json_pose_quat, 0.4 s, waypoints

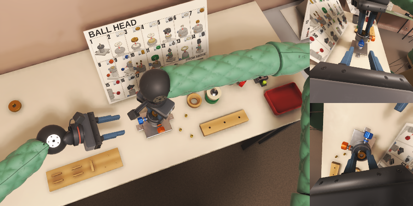R 589 18 112, 0 0 -100, 77 64 0, 30. L 577 148 108, 8 -94 -34, -100 -8 0, 45. Camera 295 99 950, 36 -10 -93, -26 -97 0
{"right": {"position": [0.589, 0.018, 0.112], "rotation": [0.000, -0.426, -0.905, 0.000], "gripper": 0.030}, "left": {"position": [0.577, 0.148, 0.108], "rotation": [0.389, 0.603, -0.554, 0.422], "gripper": 0.045}}

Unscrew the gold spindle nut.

{"right": {"rotation": [-0.001, -0.775, -0.631, 0.001]}, "left": {"position": [0.578, 0.148, 0.107], "rotation": [0.387, 0.602, -0.559, 0.419]}}
